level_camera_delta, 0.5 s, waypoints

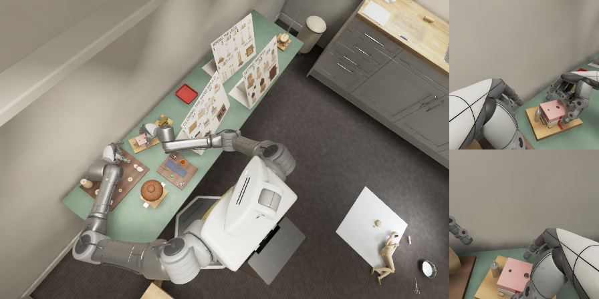R -229 1330 538, -38 89 -25, -47 4 88, 46, tips 12 8 134, 17 93 136, 7 47 78, -11 44 69. L -306 1286 435, 52 80 29, 49 0 -87, 63, tips 10 3 134, 16 -105 135, 7 -47 80, -11 -43 71. Base. Camera 2151, 18 92 35, 98 -19 0

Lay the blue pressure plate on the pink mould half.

R502482502500500500499t500501500i500500500m500499502r500500502 L499500500500500500501t499500500i500500500m500500500r500500500 B500500500
